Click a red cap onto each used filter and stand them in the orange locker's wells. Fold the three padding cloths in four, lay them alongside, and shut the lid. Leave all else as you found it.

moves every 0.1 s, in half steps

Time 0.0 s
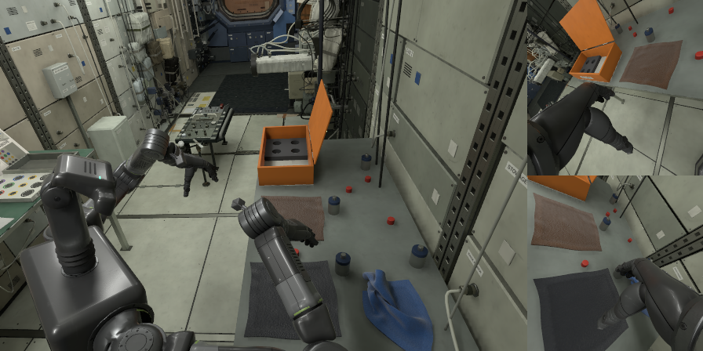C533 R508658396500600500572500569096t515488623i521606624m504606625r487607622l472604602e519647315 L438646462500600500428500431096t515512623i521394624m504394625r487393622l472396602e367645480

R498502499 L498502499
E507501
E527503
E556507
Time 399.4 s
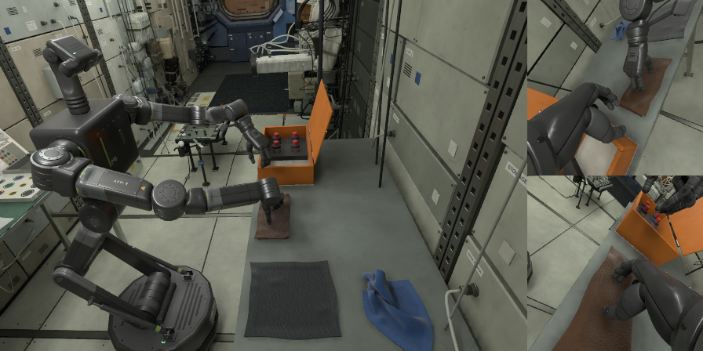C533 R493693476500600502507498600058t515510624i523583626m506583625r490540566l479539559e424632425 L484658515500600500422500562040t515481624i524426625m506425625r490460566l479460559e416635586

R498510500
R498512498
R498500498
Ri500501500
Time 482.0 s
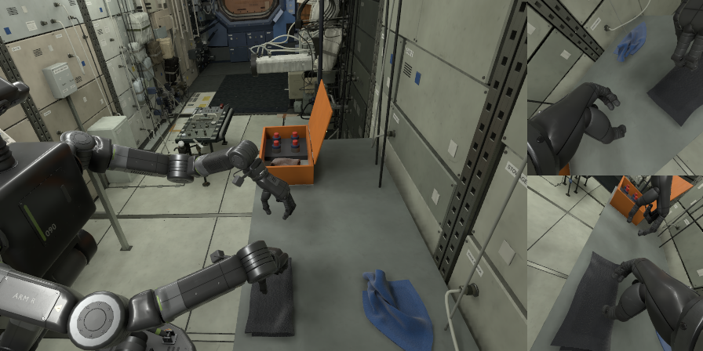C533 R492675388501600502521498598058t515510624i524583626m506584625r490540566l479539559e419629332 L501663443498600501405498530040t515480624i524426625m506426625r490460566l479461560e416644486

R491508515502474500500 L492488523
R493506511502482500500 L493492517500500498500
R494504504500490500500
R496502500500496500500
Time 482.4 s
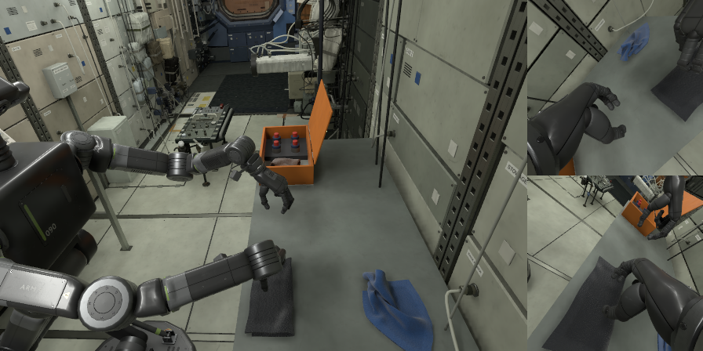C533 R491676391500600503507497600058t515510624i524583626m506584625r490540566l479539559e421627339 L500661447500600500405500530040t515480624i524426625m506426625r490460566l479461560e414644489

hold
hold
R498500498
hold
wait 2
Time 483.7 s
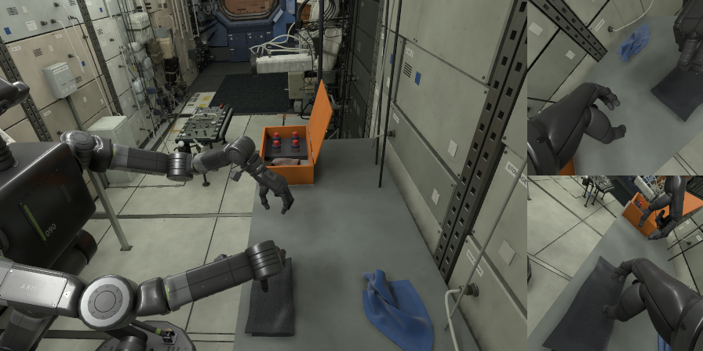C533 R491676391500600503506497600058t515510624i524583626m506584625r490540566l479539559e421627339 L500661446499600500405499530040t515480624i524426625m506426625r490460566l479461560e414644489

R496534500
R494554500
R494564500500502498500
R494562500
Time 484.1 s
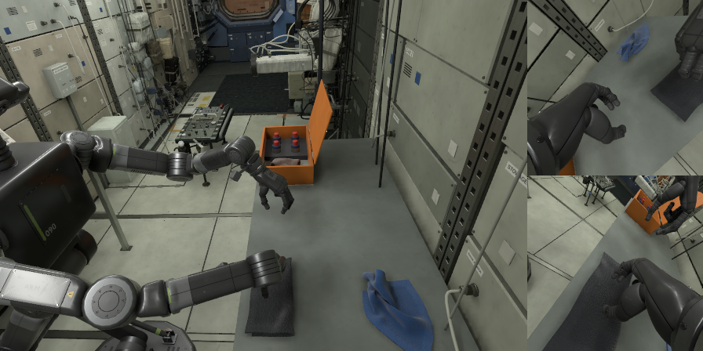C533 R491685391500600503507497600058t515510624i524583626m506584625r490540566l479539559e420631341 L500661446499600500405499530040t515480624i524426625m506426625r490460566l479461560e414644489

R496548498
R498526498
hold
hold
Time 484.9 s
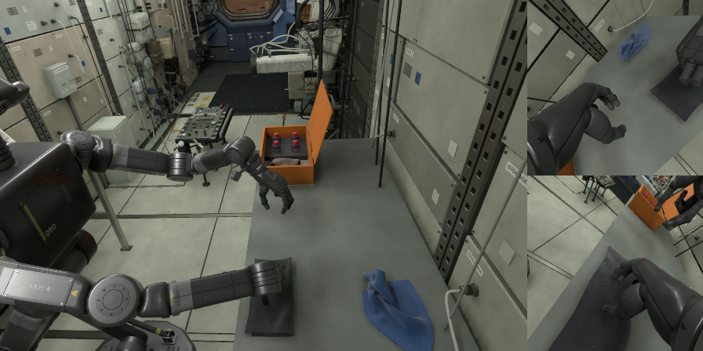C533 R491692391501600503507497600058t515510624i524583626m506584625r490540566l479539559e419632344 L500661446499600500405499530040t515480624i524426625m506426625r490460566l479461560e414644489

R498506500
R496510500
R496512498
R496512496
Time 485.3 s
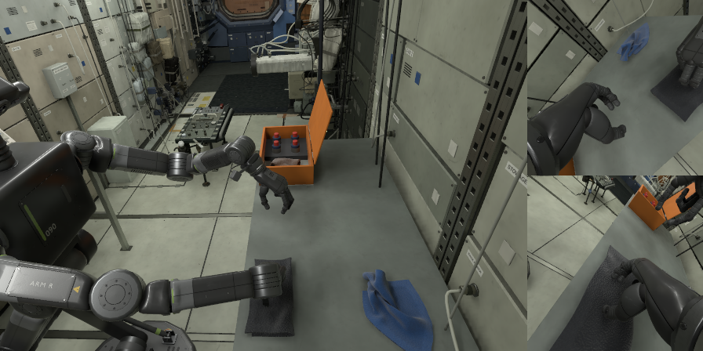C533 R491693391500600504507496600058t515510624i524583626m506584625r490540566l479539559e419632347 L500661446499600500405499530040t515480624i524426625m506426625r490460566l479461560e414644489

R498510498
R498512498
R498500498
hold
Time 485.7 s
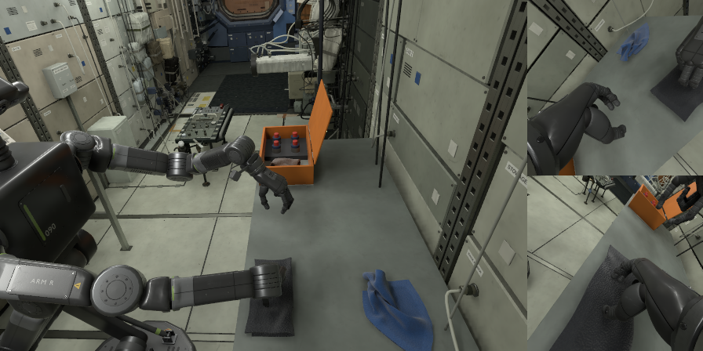C533 R491693391500600504507496600058t516510624i524583626m506583625r490540566l479539559e420631348 L500661447500600500405499530040t515480624i524426625m506426625r490460566l479461560e414644489

Rt499500501
hold
R496502498
hold
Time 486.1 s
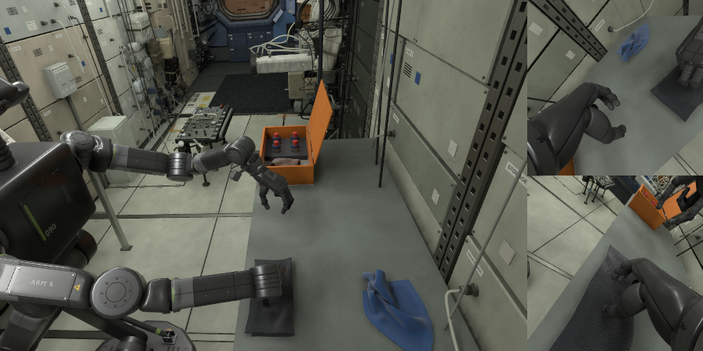C533 R491694391500600504507496600058t515510625i524583626m506583625r490540566l479539559e420631348 L500661446500600500405499531040t515480624i524426625m506426625r490460566l479461560e414644489

hold
R498504498t499499499
R498506498
hold
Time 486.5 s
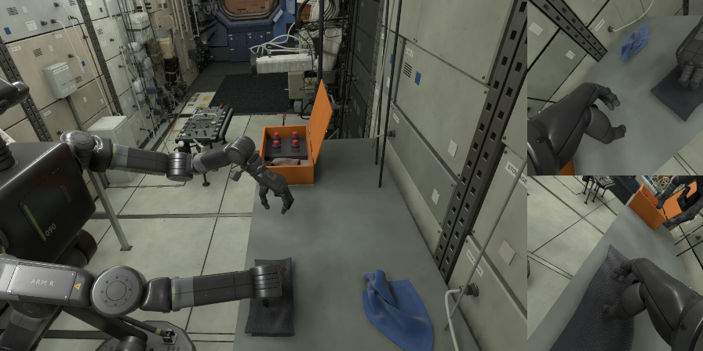C533 R491694391500600504507496600058t515510624i524583626m506583625r490540566l479539559e420631348 L500661446500600500405499530040t515480624i524426625m506426625r490460566l479461560e414644489

hold
R496506498
hold
hold
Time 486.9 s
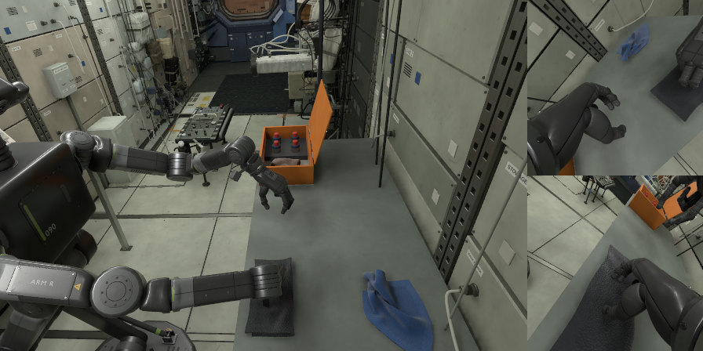C533 R491694391500600504507496600058t515510624i524583626m506583625r490540566l479539559e420631348 L500661446499600500405499530040t515480624i524426625m506426625r490460566l479461560e414644489

R498506498500500500500t499502500i499499499m500499500
Rt500506500i500495500m500495500
hold
Ri500495500m500495500
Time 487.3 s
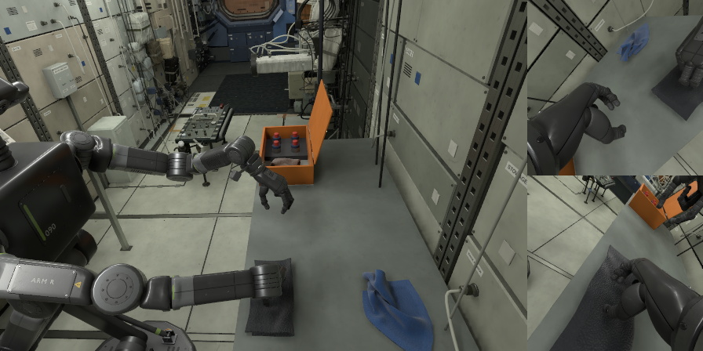C533 R491694391500600503507497600052t515513624i524579625m506579625r490540566l479539559e420631349 L500661446500600500405499530040t515480624i524426625m506426625r490460566l479461560e414644489

R496508498t500505500i500495500m500495500
Ri500495500m500495500
Rt500505500i500495500m500495500
Ri500495500m500495500
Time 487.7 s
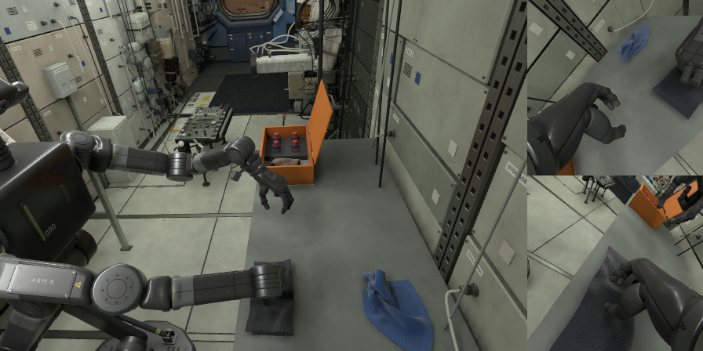C533 R491694391500600503507497600044t515515624i524574625m506574625r490540566l479539559e420631349 L500661446500600500405499531040t515480624i524426625m506426625r490460566l479461560e414644489

Rt500505500i500495500m500495500
Rt500505500i500495500m500495500
Ri500495500m500495500
Rt500505500i500495500m500495500
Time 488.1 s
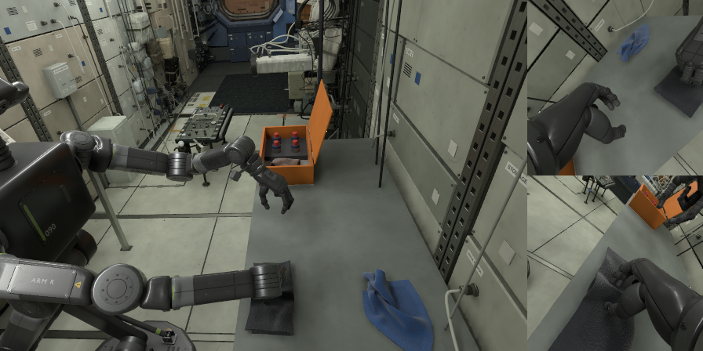C533 R491694391500600503507497600036t514517624i524568625m506568625r490540566l479539559e420631349 L500661446500600500405499530040t515480624i524426625m506426625r490460566l479461560e414644489

Rt501505500i500495500m500495500
Rt501505500i500495500m500495500
Rt501506500i500495500m500495500
R496506496i500495500m500495500
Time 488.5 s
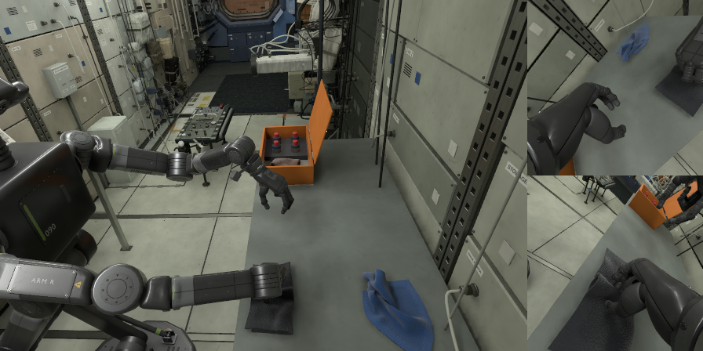C533 R491694391500600504507496600027t515520624i524562626m506563625r490540566l479539559e420631349 L500661446500600500405499530040t515480624i524426625m506426625r490460566l479461560e414644489

Rt500506500i500494500m500495500
R496508496t500506500i500494500m500495500
Rt500507500i500494500m500495500
R496508498t500507500i499493500m500495500
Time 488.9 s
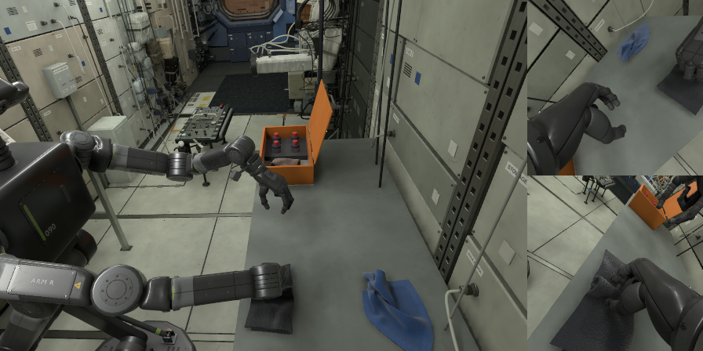C533 R491694391500600504507496600018t515524625i524557626m507557626r490540566l479539559e420631349 L500661446500600500405499530040t515480624i524426625m506426625r490460566l479461560e414644489

Rt500508500i499493500m500495500
Rt500503500i499492499m500494500
Ri500492497m500494499
Ri500495499m500493499
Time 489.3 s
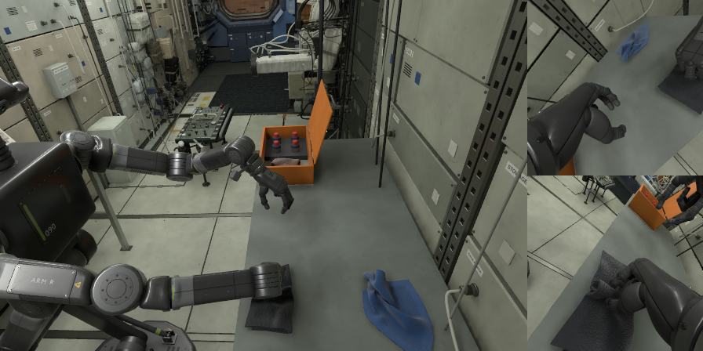C533 R491694391500600504507496600012t514524625i525550626m507552626r490540566l479539559e420631349 L500661446500600500405499530040t515480624i524426625m506426625r490460566l479461560e414644489

Rt501507499m500497499
Rt501512498i498496499m499497498r500500499
Rt501517497i497494498m499495497r500500497l501500497
Rt501518496i497493498m499494497
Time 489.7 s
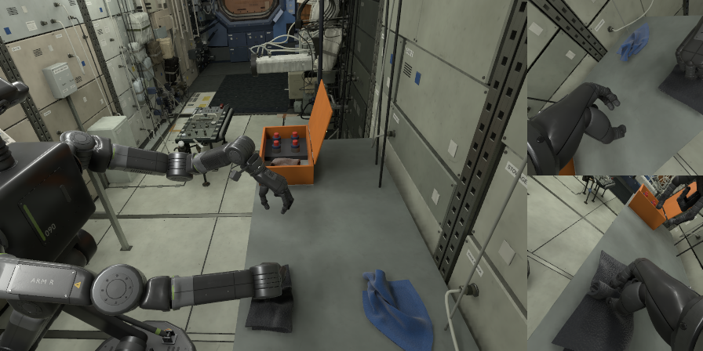C533 R491694391500600504507496600009t514527625i524550626m507551626r490540564l479539558e420631349 L500661446500600500405499530040t515480624i524426625m506426625r490460566l479461560e414644489

Ri498492497r500500497
Rt502516496m499493497r500500497l501500497
Rt503523493i497490496m499490495
R496508496t503528491i496488495m499488494r500500497
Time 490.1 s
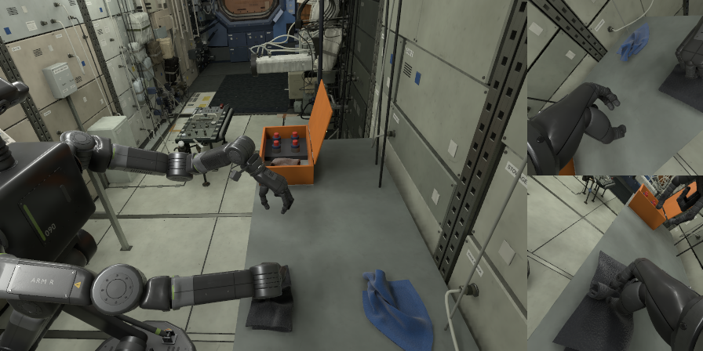C533 R491694391500600504507496600007t514528625i524548625m507550625r490540561l479539555e420630349 L500661446500600500405499531040t515480624i524426625m506426625r490460566l479461560e414644489

Rt503529491r500501497l500500498
R496508496t503529490m497489494
Rt503530490m496488494r500501497l500501498
R496506498
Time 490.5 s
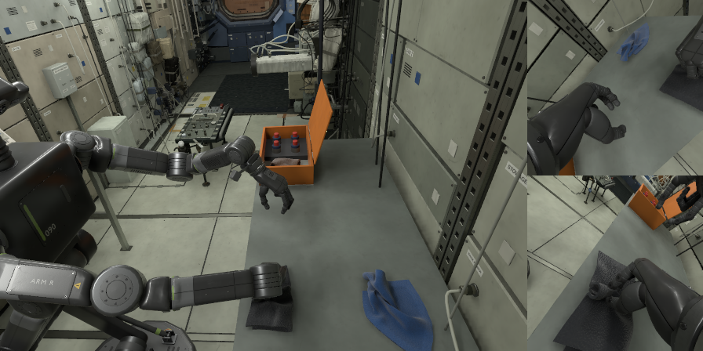C533 R491693391500600504507496600005t515528625i526547625m508549626r490541558l479540552e420631348 L500661446500600500405499530040t515480624i524426625m506426625r490460566l479461560e414644489

Rr500501498
Rm496487493l500501499
Rr499501499
Rr499501499
Rr500502499l500501500
Rt503530489
hold
R496506496 L496500498
R496496496500500500500 L490498503
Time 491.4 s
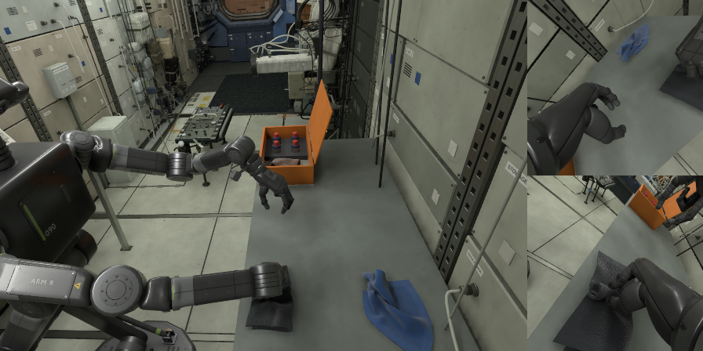C533 R491693391500600504507496600005t515528625i526547625m508549626r490543556l478542551e420631348 L500661446500600500405499531040t515480624i524426625m506426625r490460566l479461560e414644489

R496486498 L484496507
R496470498498500500500 L475492510500498500500
R496456498 L467488512
R496444496498500500500 L459484517500498500500
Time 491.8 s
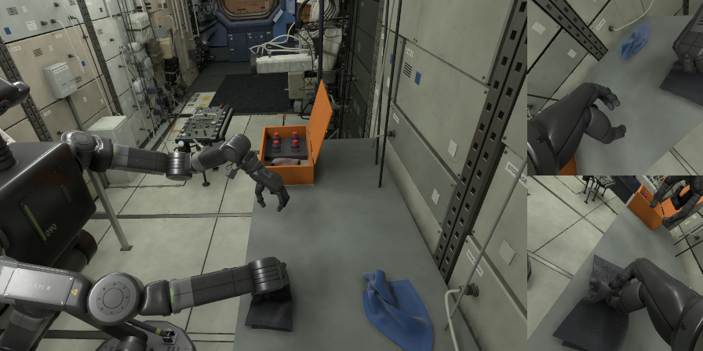C533 R491688391500600502508498600004t515529625i526547625m508549626r490543556l478542551e420631344 L496659449500600500404500530040t515480624i524426625m506426625r490460566l479461560e412645493

R494440496498498500500 L457484521
R491438493498498500500 L455484521500498500500
R491440487498500500500 L455486521
R488444479 L455484521500498500500
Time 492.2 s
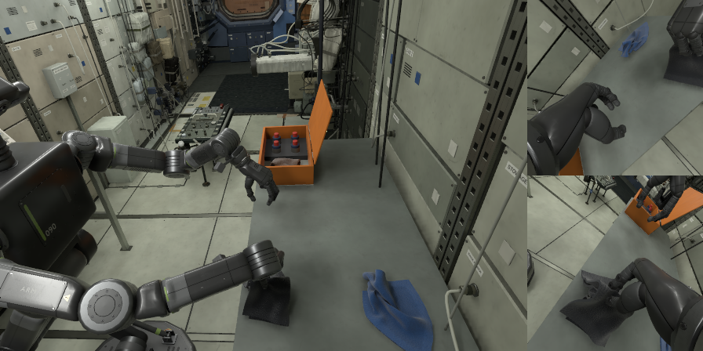C533 R490676390500600500507500600004t515528625i526547625m508549626r490543556l478542551e420629338 L487656453500600500404500529040t515480624i524426625m506426625r490460566l479461560e407645499

R486446473500500500500 L455484519
R482450467500498500500 L455484519500498502500
R477456463 L457484519500498502500
R475466456e492490448 L457484521500498500500
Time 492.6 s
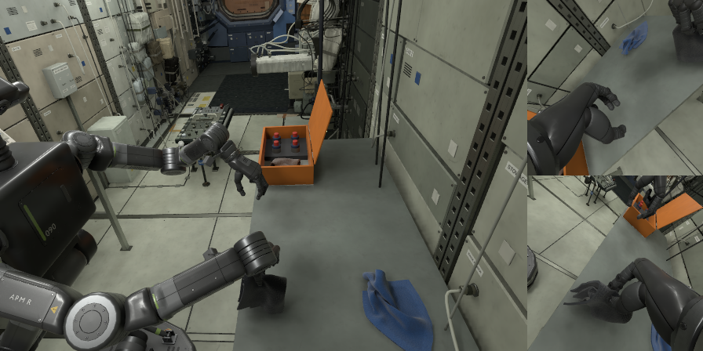C533 R487666384500600500506500600004t515528625i526547625m508549626r490543556l478542551e419627329 L479653457500600500404500527040t515480624i524426625m506426625r490460566l479461560e403646505

R472474450 L455484521500498500500
R472484446498500500500 L455484521
R470492446496500500500 L455484519500498500500
R470498444 L457484521
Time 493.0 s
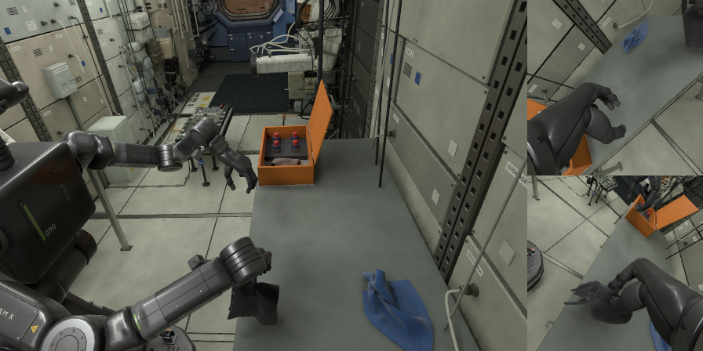C533 R482662374500600498507502600004t515528625i526547625m508549626r490543556l478542551e415628318 L471649462500600500403500526040t515480624i524426625m506426625r490460566l479461560e397645510

R470498444498500502500 L457484521500498500500
R470496444498500502500 L457484521500498502500
R470496446496498500500 L455484519500498502500
R470498450 L459486519
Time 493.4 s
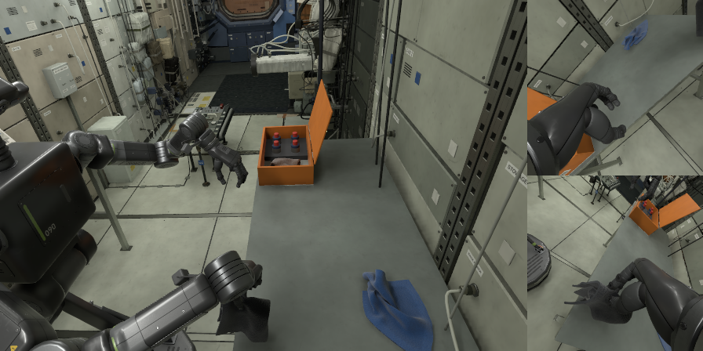C533 R476661363500600497506503600004t515528625i526547625m508548626r490543556l478542551e411629308 L462646466500600500403500525040t515480624i524426625m506426625r490460566l479461560e392643516

R475498454498500500500 L465488516500498500500
R479498463 L471492512
R486500475 L479494510
R491500487 L488496505
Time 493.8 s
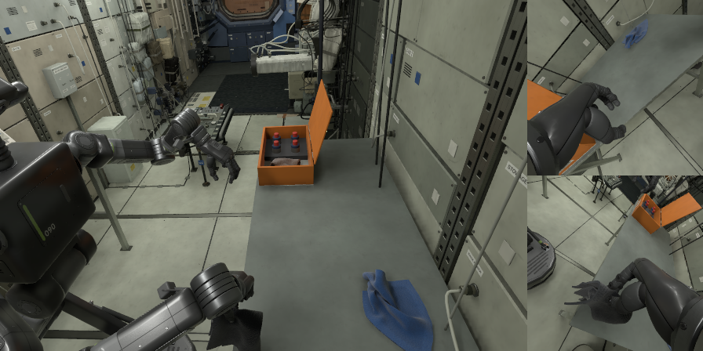C533 R472661356500600496506504600004t515528625i526547624m508548626r490543556l478542551e407630302 L457644469500600500403500524040t515480624i524426625m506426625r490460566l479461560e388642519

R496500494498500500500
hold
hold
hold
